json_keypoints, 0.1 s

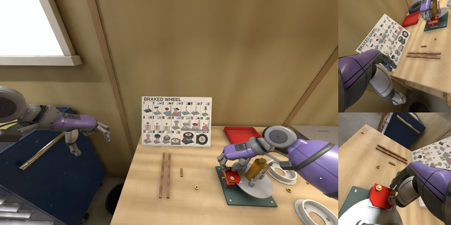R 440 -248 915, -1 -3 -100, 28 96 -3, 19, tips 15 30 125, 24 64 125, 6 64 125, -10 40 66. L 422 270 1067, 0 0 -100, -70 71 0, 75, tips 15 -2 125, 24 -92 126, 7 -92 126, -10 -40 66. Base. Head 1 33. Camera 160 2 1373, 84 2 -54, 2 -100 0
{"right": {"points": [441.2, -245.0, 1035.2, 434.7, -267.2, 915.8, 445.5, -229.6, 914.7], "thumb": [15.2, 29.7, 124.5], "index": [23.9, 63.7, 125.4], "middle": [6.3, 63.9, 125.5], "ring": [-9.9, 39.8, 65.9]}, "left": {"points": [421.7, 270.4, 1187.4, 388.7, 303.8, 1067.3, 455.2, 236.6, 1067.5], "thumb": [15.4, -2.1, 124.5], "index": [24.2, -91.7, 125.7], "middle": [6.5, -91.6, 125.6], "ring": [-9.8, -40.0, 65.7]}, "base": [0.0, 0.0, 0.000], "head": [0.020, 0.573]}

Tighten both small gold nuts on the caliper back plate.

{"right": {"points": [441.1, -244.6, 1035.0, 434.7, -267.3, 915.7, 445.6, -229.4, 914.4], "thumb": [15.4, 29.8, 124.5], "middle": [6.2, 64.3, 125.5], "ring": [-9.9, 39.9, 65.7]}, "left": {"points": [421.7, 270.4, 1187.5, 388.7, 303.8, 1067.4, 455.0, 236.8, 1067.6], "index": [24.2, -91.8, 125.7], "middle": [6.5, -91.8, 125.6], "ring": [-9.8, -40.1, 65.1]}, "base": [-0.1, -0.1, 0.000], "head": [0.022, 0.570]}
